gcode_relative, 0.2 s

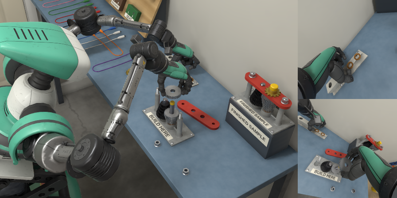R 575 -170 176, 2 0 -100, 99 13 2, 48, tips 14 14 124, 21 77 125, 4 78 126, -12 71 122, -28 73 109. L 723 80 30, 2 -1 -100, -99 12 -2, 23, tips 16 -21 106, 17 -74 107, 6 -44 74, -10 -40 66, -22 -39 60. Base. Camera 206 -1052 1001, 23 70 -67, 95 -31 1

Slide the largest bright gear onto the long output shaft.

T1 G91 G1 X0.1 Y0.1 Z-19.5 A0.1 B0.2 C0.0 S33.7
T2 G91 G1 X0.0 Y0.0 Z0.0 A0.0 B0.0 C0.0 S23.0
